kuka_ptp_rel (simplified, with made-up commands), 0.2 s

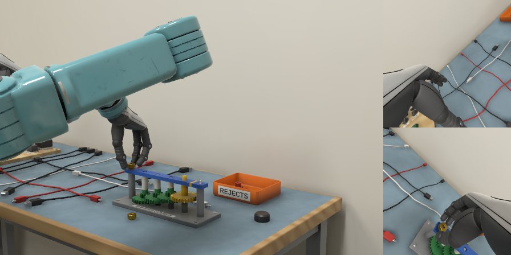R joints 120 21 -107 110 65 -75 95, 532 -44 97, 0 0 -100, 100 -2 0, 23, tips 15 28 124, 23 65 125, 6 66 125. L joints 79 63 -32 129 72 -105 51, 459 293 206, 0 0 -100, -100 0 0, 96, tips 15 12 123, 21 -106 124, 4 -106 125. Torso joints 223. Base. Camera -269 -860 375, 77 61 -17, 62 -78 -1

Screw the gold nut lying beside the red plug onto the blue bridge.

R: PTP_REL {A1 -0.82, A2 6.38, A3 0.01, A4 0.40, A5 2.70, A6 14.43, A7 -24.56}
L: PTP_REL {A1 -0.02, A2 0.07, A3 0.06, A4 -0.03, A5 0.05, A6 0.04, A7 -0.06}
